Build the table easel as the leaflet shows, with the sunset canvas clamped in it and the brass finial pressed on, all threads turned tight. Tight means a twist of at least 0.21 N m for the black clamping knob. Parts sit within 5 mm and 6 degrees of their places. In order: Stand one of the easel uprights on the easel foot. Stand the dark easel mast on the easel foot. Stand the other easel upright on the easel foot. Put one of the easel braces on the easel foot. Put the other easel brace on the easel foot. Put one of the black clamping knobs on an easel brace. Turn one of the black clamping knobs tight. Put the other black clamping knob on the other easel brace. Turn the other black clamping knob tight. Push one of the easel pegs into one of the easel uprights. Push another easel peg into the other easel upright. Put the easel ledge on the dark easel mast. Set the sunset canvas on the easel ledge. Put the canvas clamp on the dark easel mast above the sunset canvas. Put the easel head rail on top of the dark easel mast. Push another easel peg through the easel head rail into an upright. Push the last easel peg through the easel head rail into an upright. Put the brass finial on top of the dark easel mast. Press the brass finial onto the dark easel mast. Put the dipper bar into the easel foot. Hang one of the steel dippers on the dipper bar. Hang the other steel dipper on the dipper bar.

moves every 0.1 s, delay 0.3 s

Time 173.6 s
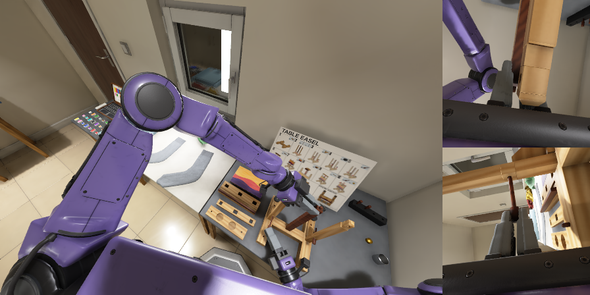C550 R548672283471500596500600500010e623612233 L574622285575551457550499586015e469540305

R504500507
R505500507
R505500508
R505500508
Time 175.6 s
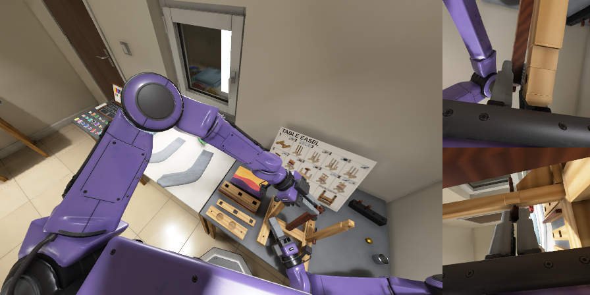C550 R554672293470500595500600500010e625608235 L574622286575551457550499586015e469540305

R505501507
hold
R501501501500500500500 L501501501500500500500
R501501501500501500500
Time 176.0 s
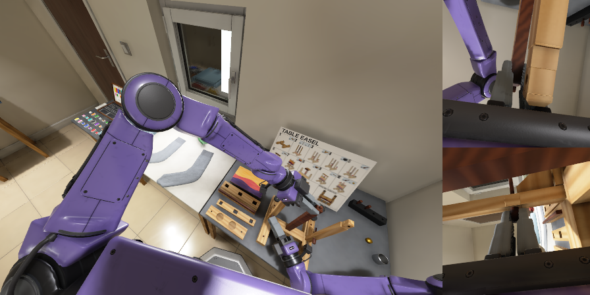C550 R554672293469500595500600500010e625608235 L575622286575551457550499587015e470540306

hold
hold
hold
L501501501
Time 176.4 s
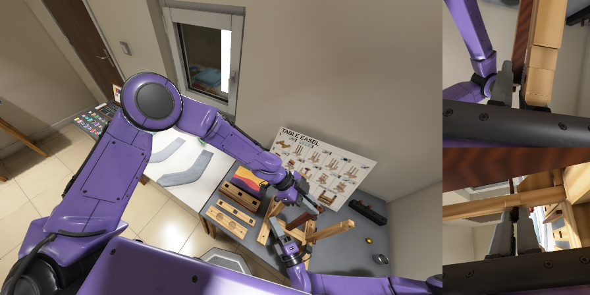C550 R553672293470500595500600500010e624608234 L574622286575551457550499587015e469540305

R501501501499501500516 L501501501500500500515
hold
hold
R500500500
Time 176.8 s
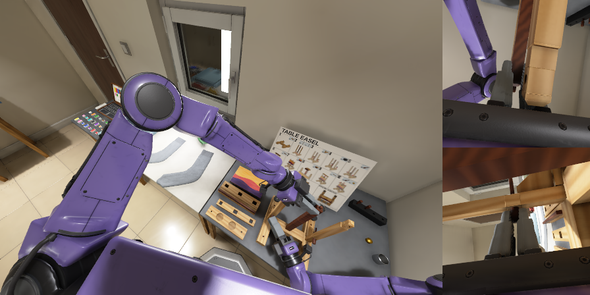C550 R554672293470500595500600500019e624608235 L574622286575551457550499587030e469540305

R500500496 L497498502
R504500484 L487491507
R504500468502499497500 L475483515
R492497452506497488500 L461474525501501501500
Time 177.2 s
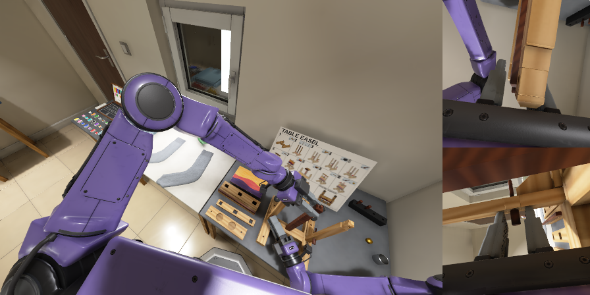C550 R554672293471501596500600499026e624608234 L574622286575551457550499587030e469540305

R477496442508493479500 L451470533501501503500e465466486
R468504438503487477500 L444474539502502504500e464468484
R470517438493482481500 L442481542502502504500e465477488
R481534442478480490500 L441490545502502504500e466487494
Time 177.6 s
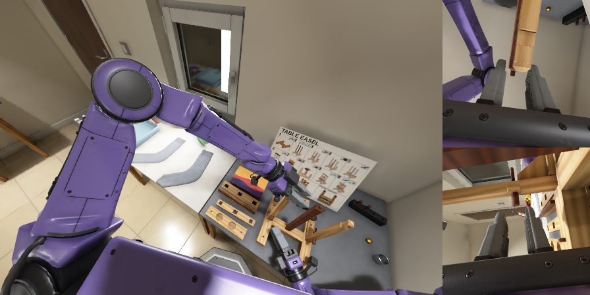C550 R551672277467500594513599504026e625609229 L562614294574552458550499586030e458531303

R494543447467481498500 L440496547501502503500e469493497
R506546448459485501500e510475506 L439500547501502503500
R515541447456489501500e512468506 L439501546501502503500
R523531447455493498500e513461502 L439503546502502504500
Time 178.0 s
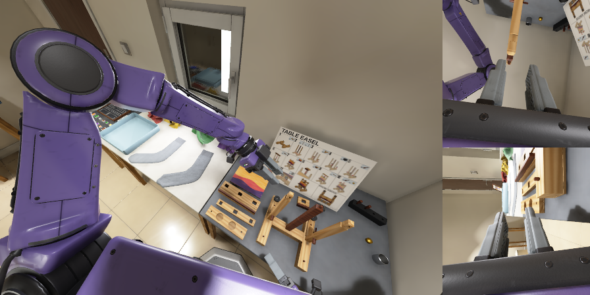C550 R544681255448525582529595489026e626606229 L540608310571556458552499585030e445525300

R530519450458497494500e513455502 L439507545
R536504463465500491500e509451510 L443518543501502503500
R543494478473503489500e505447521 L448530539501502503500
R557490496480508488500e499447529 L457547533501501503500
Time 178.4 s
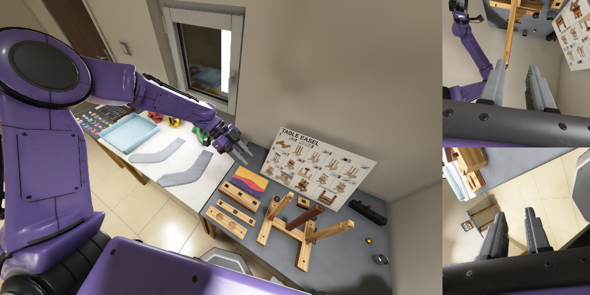C550 R551693236442563551533576444026e631593230 L518609327568559457554499584030e435526301

R570492507484513487500e493448531 L466560526501501503500
R577493514488517487500e491450526 L476569518
R578492517491519487500e489455519 L483573512
R578489518493519487500 L487575509502500501500
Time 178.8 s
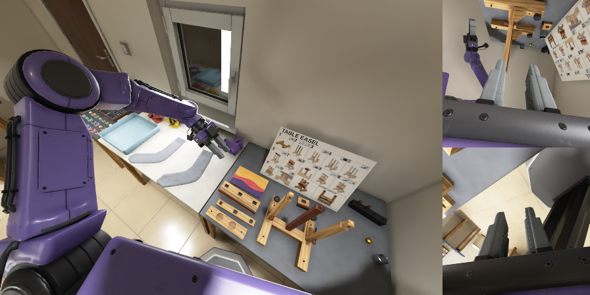C550 R570691231455583534537552423026e631574239 L501625340566562457555500583030e432536309

R577486518495519487500 L488576508502500502500
R572483517497518488500 L488575508
R565482515498517489500e488469504 L489574508
R554482511499515491500e488475506 L492568506501500501500
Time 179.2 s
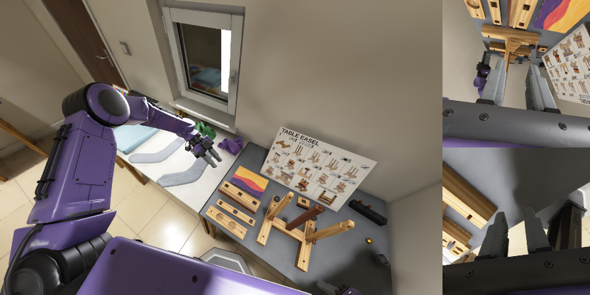C550 R598686237477592533524538411026e626558245 L495651344564563457556500583030e434554317

R541484508499511493500e490481505 L496560503
R524490505500507495500 L504545498
R511496502 L511531494
R503500500500501499500 L510516494
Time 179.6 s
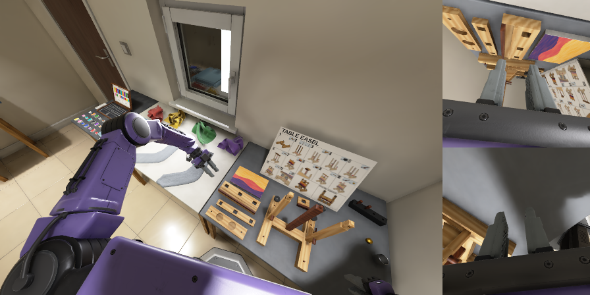C550 R619680241494594534511534407026e622548247 L492676346563564456557501582030e437576321

hold
hold
hold
L500500500500500500540
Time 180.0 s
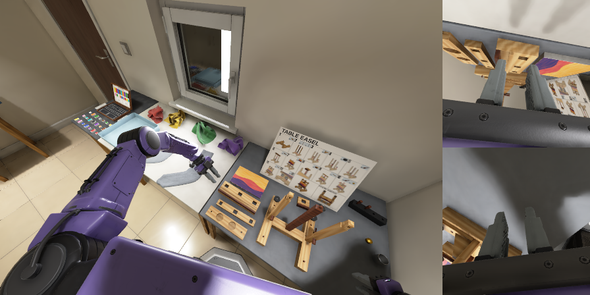C550 R622679242497594534510534406026e622547247 L494685344563564457556500583030e440583320

L500500500500500500540
L501500500500500500540
L500500500500500500515
L500500500
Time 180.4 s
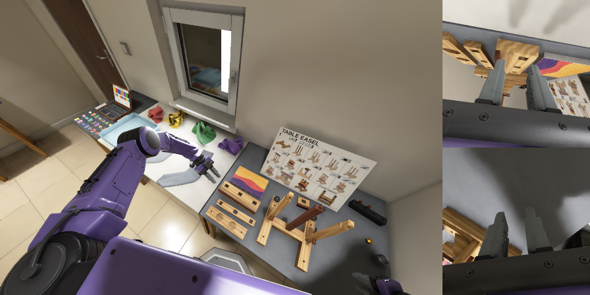C550 R622679242497594534510534406026e622547247 L495685344563564457556500583063e440583320

hold
hold
hold
L501501499
L507507495
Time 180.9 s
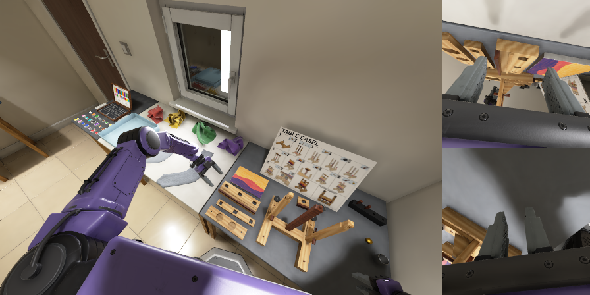C550 R622679242497594534510534406026e622547247 L495685344563564457556500583078e440583320

L514514491501500500500
L520520487
L522522485
L520520486
L515515490
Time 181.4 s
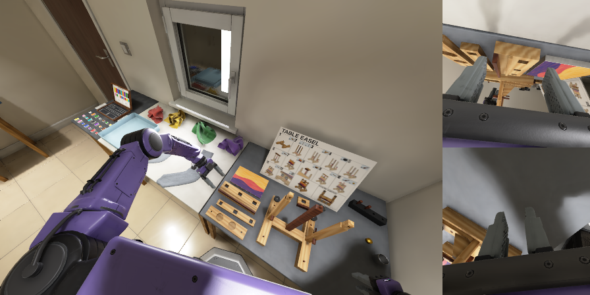C550 R622679242497594534510534406026e622547247 L499689342563564457556500583078e443586320

L509509494
hold
hold
hold
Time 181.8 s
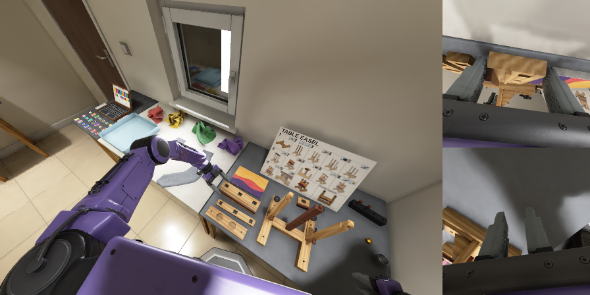C550 R622679242497594534510534406026e622547247 L505695338563565457556500583078e446591319

L499499500500500500460
L499499500500500500460
L500500500500500500460
L500500500500500500490
L500500500500500500490
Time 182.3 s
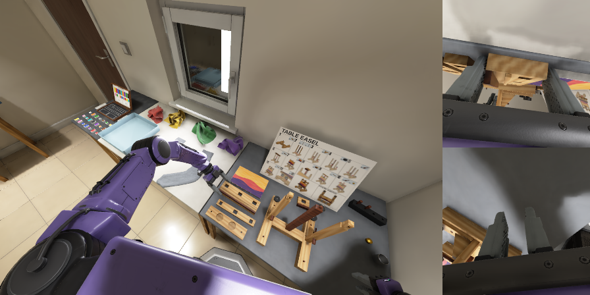C550 R622679242497594534510534406026e622547247 L505695337563565457556500583071e446591319

L500500500501500500490
L500498500
L500487500
L500473500e499470505
L502453500e494453505
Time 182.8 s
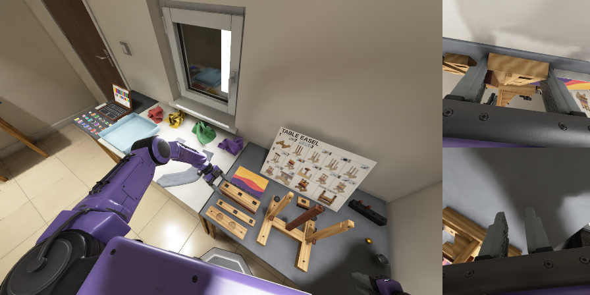C550 R622679242497594534510534406026e622547247 L505695337563565458556499583072e446591319

L502439498e490444503
L504430497499500499500e489439499
L505427495
L506427494
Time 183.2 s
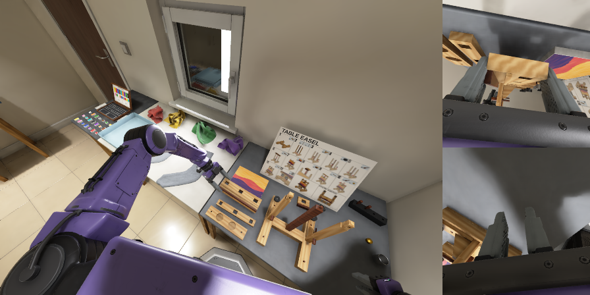C550 R622679242497594534510534406026e622547247 L505681337563566459556499583072e444575321

L507426494
L507426494499500499500e492446480
L507426494
L506426493
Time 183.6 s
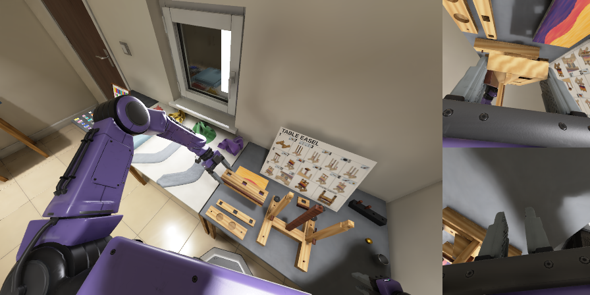C550 R622679242497594534510534406026e622547247 L507654335563566459556499583072e440553317

L507426493
L509427492499500499500e493460471
L512429490e495464470
L520434483499499500500e499467469
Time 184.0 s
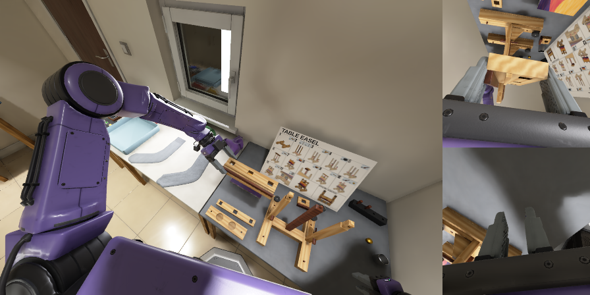C550 R622679242497594534510534406026e622547247 L510627333563566459555499583072e437534307

L529441475e502472471
L540456465499499499500e510477474
L547471458e516483479
L552486454499499499500e522488484
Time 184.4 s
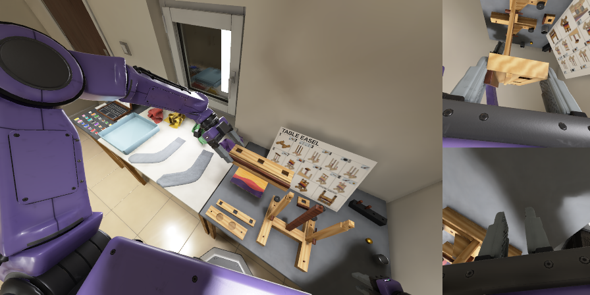C550 R622679242497594534510534406026e622547247 L517603327563566460554499584072e437521296

L553495453499499499500e525492488
L553502453499498499500e528496491
L551508455e530500494
L544515461499499499500e529505500
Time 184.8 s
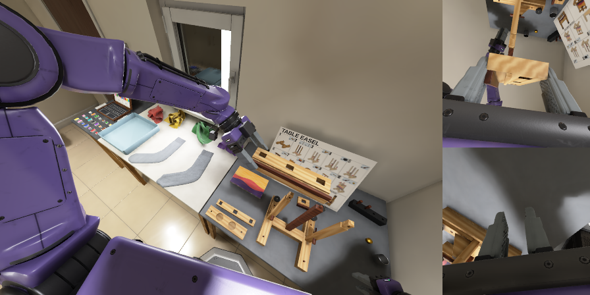C550 R622679242497594534510534406026e622547247 L535596311564566461553500585072e444515288

L535521469e525509505
L522524481499499499500e518511510
L511522491e512511511
L504515497
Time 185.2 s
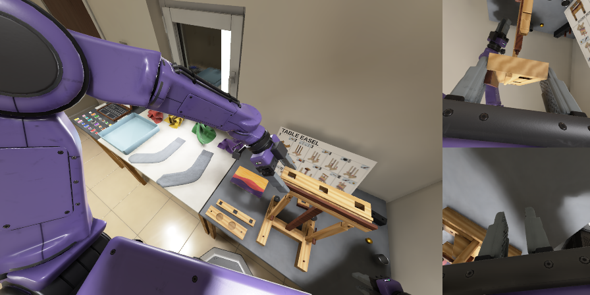C550 R622679242497594534510534406026e621547247 L552601296565566461551500586072e455516287

hold
hold
hold
L500499500500500498500
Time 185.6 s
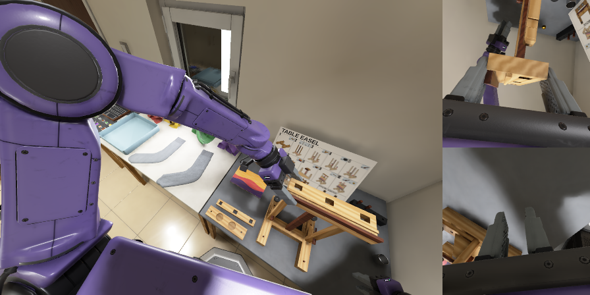C550 R622679242497594534510534406026e622547247 L555607294565565462551500586072e459518289

hold
L499499500
hold
hold
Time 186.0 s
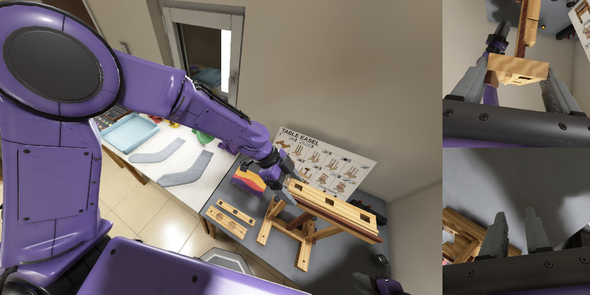C550 R622679242497594534510534406026e621547247 L555607294566565462551499586072e458518290

hold
L500500500
L499503500499500499500
L498505500
L498506500
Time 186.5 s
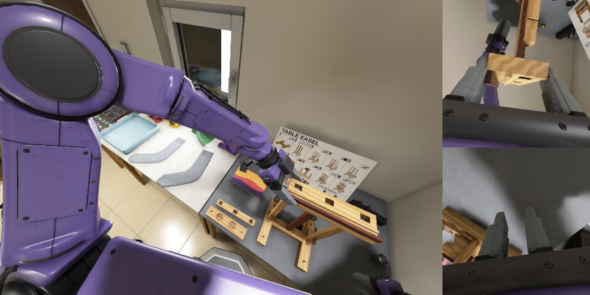C550 R622679242497594534510534406026e621547247 L555607294566565462551499586072e458518290

L498505500499500499500
L498505499
L499504499
L499504500
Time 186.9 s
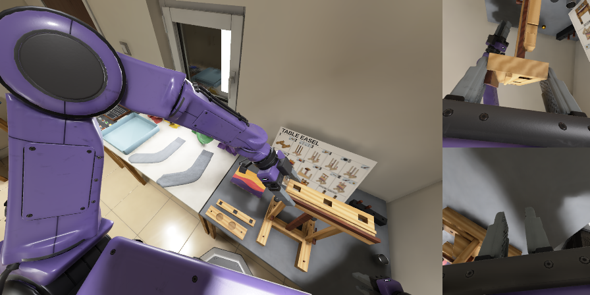C550 R622679242497594534510534406026e622547247 L555609294566564461551500586072e458520291

L500504500
L500505500
L500506499
L500506500
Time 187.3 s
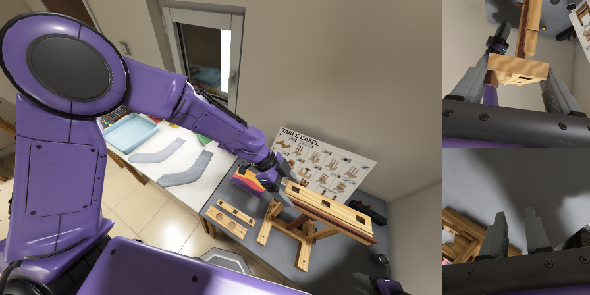C550 R622679242497594534510534406026e622547247 L554611294566564461551500586072e458521293

L499506500
L499506500
L499506500
L500505500
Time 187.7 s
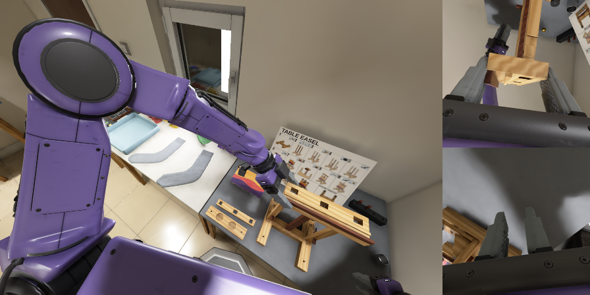C550 R622679242497594534510534406026e621547247 L554614294566564461551500586072e459522294

L500505500
L500506499
L500506499
L499506500
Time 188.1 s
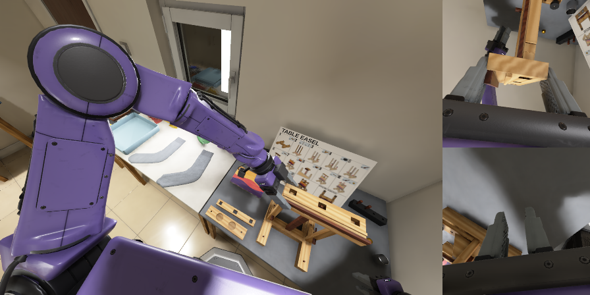C550 R622679242497594534510534406026e622547247 L554616294566564461551500586072e459524295

L499505500
L499506500e504502501
L500506500e505502501
L500506500e504503502
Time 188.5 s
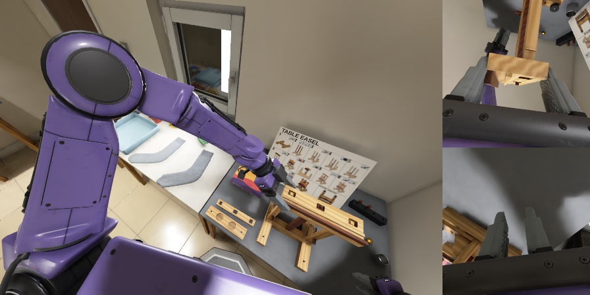C550 R622679242497594534510534406026e622547247 L554619294566564461551500586072e460525297

L500505500e501505504
L500505500e500505505
L499505500e500505505
L499506500e500506506
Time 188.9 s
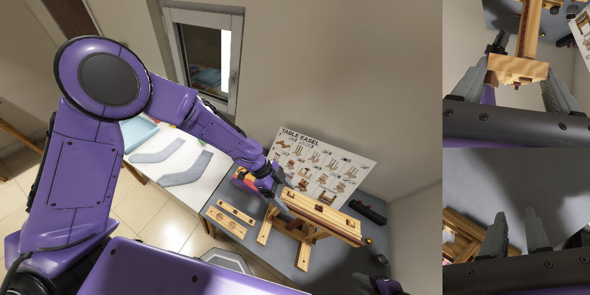C550 R622679242497594534510534406026e622547247 L554621294566564461551500586072e462526297

L499505500e500505505
Le499504503
L500500500
hold
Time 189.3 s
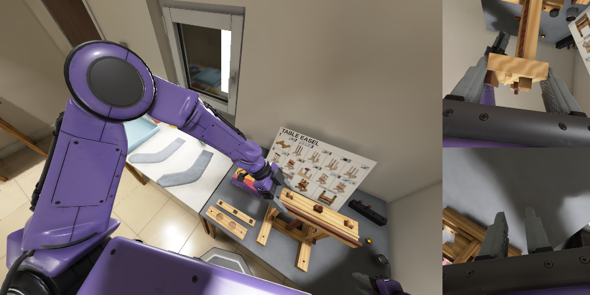C550 R622679242497594534510534406026e622547247 L554624294566564461551500586072e462528299

hold
hold
L500508500
L500517500
L499524500
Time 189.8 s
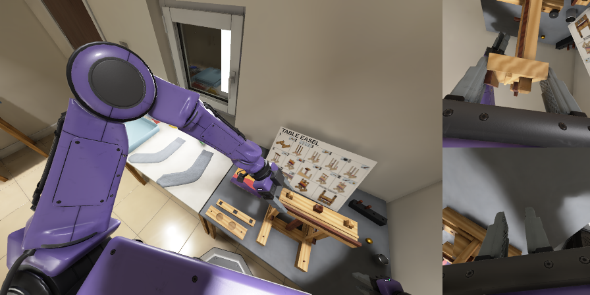C550 R622679242497594534510534406026e622546247 L554624294566564461551500586072e462528299

L499526500
L499527500
L500527499
L500526500
